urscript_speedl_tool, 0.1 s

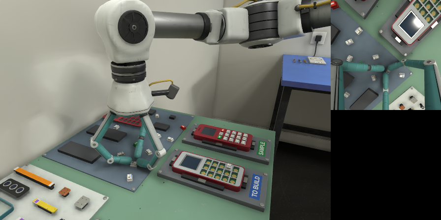R -65 319 376, 0 100 0, -24 0 -97, 12, tips 0 -11 166, 11 6 167, -12 6 168. Base. Camera 1105, 0 43 90, 100 1 0

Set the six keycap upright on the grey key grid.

speedl(in_tool([0.030, -0.001, -0.042, -0.01, 0.00, -0.22]), a=5)
rq_move(241)
set_thumb([0.000, 0.000, 0.000])
set_index([0.000, 0.000, 0.000])
set_middle([0.000, 0.000, 0.000])
set_base([0.000, 0.000, 0.00])
